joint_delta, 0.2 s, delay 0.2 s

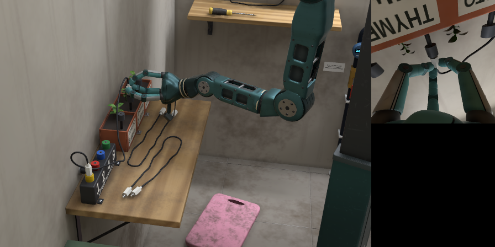R joints 3 -4 96 8 -26 -58, 575 61 143, 86 50 7, -40 58 71, 5, tips 0 -6 147, 17 10 153, -5 3 149. Torso joints 812. Base. Camera -303 1299 955, 41 -74 -53, -87 -49 2

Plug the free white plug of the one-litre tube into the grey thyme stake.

R500496519484467503535t500526480i455474457m534481464 B500500500
